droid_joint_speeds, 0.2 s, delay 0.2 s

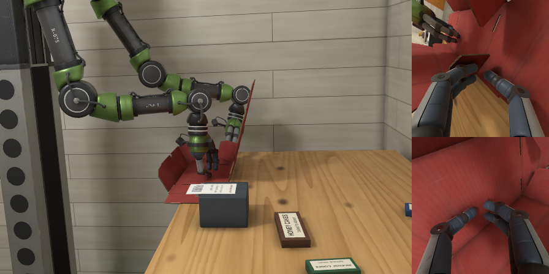R joints -16 5 86 -6 -96 -55, 500 -50 805, 18 50 -85, 28 80 53, 12, tips 0 -15 145, 12 14 146, -12 14 146. L joints 8 23 57 12 -97 -92, 543 155 818, -11 -81 -58, -28 58 -76, 12, tips 0 15 145, 12 -13 146, -12 -14 147. Torso joints 687. Base. Camera 673 -1435 1187, -13 97 -19, 99 12 -4

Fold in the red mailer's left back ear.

[0.00, 0.00, 0.00, 0.00, 0.00, 0.00, 0.67, 0.000, 0.000, 0.000, 0.000, 0.000, 0.000, 0.000, 0.000, 0.000, -0.31, -0.41, 0.61, -0.03, 0.32, 0.45, 0.90, 0.000, 0.000, 0.000, 0.000, -0.006, 0.004, 0.000, 0.000, 0.000, 0.000, 0.000, 0.000, 0.00]
